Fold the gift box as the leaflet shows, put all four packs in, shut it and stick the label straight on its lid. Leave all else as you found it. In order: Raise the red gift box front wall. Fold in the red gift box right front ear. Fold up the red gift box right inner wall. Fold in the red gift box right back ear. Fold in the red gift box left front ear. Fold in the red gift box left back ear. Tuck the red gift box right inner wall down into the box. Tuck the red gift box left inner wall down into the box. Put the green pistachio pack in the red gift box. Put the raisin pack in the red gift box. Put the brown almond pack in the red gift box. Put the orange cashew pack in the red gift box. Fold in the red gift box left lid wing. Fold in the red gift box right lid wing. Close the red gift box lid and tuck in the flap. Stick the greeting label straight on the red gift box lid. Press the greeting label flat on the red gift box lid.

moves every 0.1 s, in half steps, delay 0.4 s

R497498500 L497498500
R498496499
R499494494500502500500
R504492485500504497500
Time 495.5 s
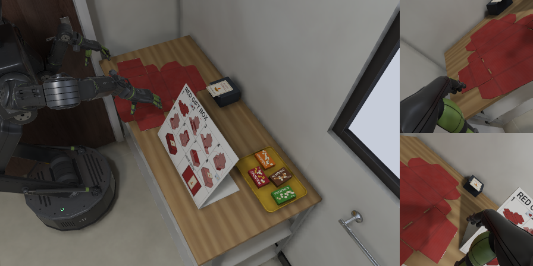C553 R447764484500600499588501547096t515488623i521606624m504606625r487607622l472604602e403670414 L376774574501600500412501453096t515512623i521394624m504394625r487393622l472396602e308785565

R509490473499506494500
R510486465501508496500
R512484456501510496500
R513484449499512494500
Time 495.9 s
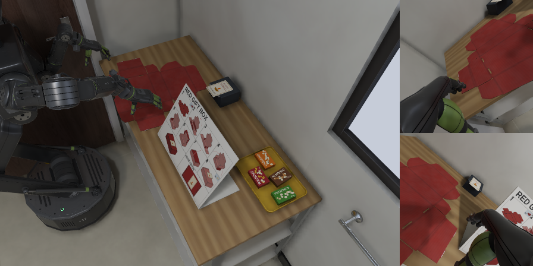C553 R447763482500600499589500546096t515488623i521606624m504606625r487607622l472604602e402670412 L376774574500600500412500453096t515512623i521394624m504394625r487393622l472396602e308785565

R511486445501512496500
R508488442502514494500
R505492440504514495500
R500496443504514498500
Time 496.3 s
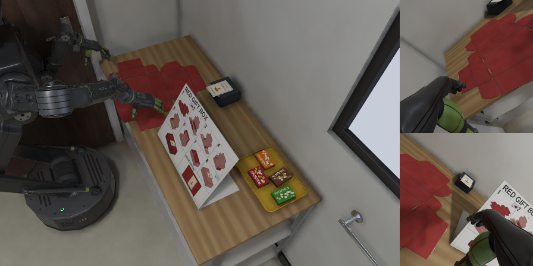C553 R451760473504600499592496539096t515488623i521606624m504606625r487607622l472604602e398672404 L376774574501600500412500453096t515512623i521394624m504394625r487393622l472396602e308785565

R495502449506514499500e467544445
R489510460507512501500e468560444
R483518473509508502500e472568452
R480522489509504502500e479572462
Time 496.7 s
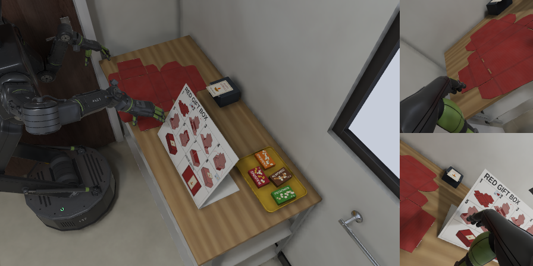C553 R453759459507600502596493529096t515488623i521606624m504606625r487607622l472604602e390677393 L376774574500600500412500453096t515512623i521394624m504394625r487393622l472396602e308785565

R475526508510502503500e487578472
R473528527512498504500e495586481
R471526546512492504500e503592490
R470520563513486503500e512588502
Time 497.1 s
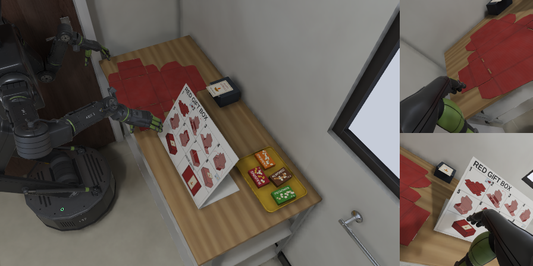C553 R450762453507599508597492522096t515488623i521606624m504606625r487607622l472604602e384692382 L376774574500600500412500453096t515512623i521394624m504394625r487393622l472396602e308785565

R467516579513482503500e520586514
R463510591512480502500e530578527
R461498602510476498500e540570540
R459490605507472495500e545560549
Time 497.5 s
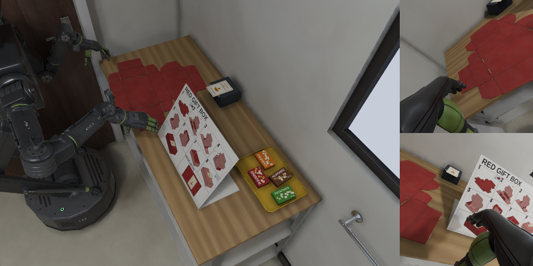C553 R444768462503598518596492526096t515488623i521606624m504606625r487607622l472604602e384711379 L376774574501600500412501453096t515512623i521394624m504394625r487393622l472396602e308785565

R454482604505470494500e547550553
R451476602505468491500e548538559
R449474598502468488500e549526560
R447470591500468487500e549512563
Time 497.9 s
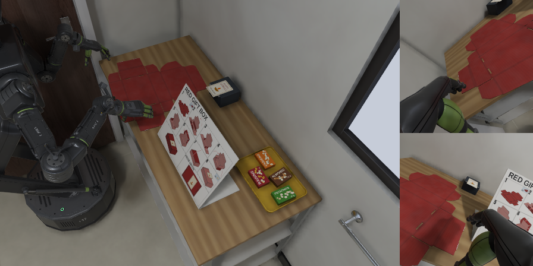C553 R436769483500597525590490542096t515488623i521606624m504606625r487607622l472604602e393727387 L376774574501600500412500453096t515512623i521394624m504394625r487393622l472396602e308785565

R448468581500468484500e544506564
R448470571500470484500e539498563
R450472562497474485500e538494559
R456474552497476485500e531490554
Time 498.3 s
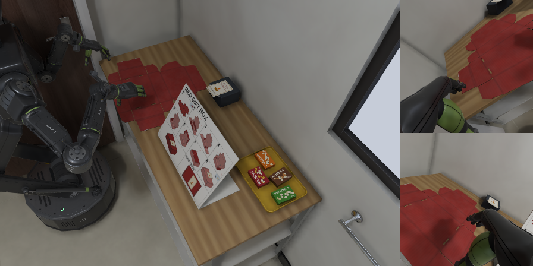C553 R426764505501596527577482562096t515488623i521606624m504606625r487607622l472604602e404733401 L376774574501600500412500453096t515512623i521394624m504394625r487393622l472396602e308785565

R460476543497478485500e526486547
R465480534497482487500e521486538
R469484526496486489500e518486535
R476488520498490490500e513488526
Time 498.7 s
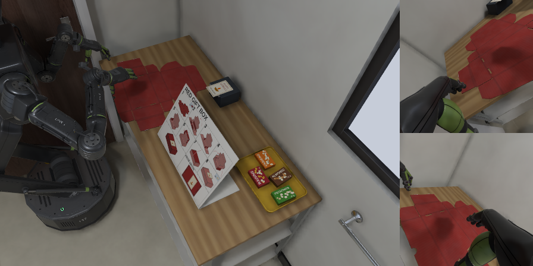C553 R416758519507596526560476577096t515488623i521606624m504606625r487607622l472604602e412732414 L376774574500600500412500453096t515512623i521394624m504394625r487393622l472396602e308785565

R484492513498492493500e509492515
R489494507e505496509
hold
R497496500501500498500
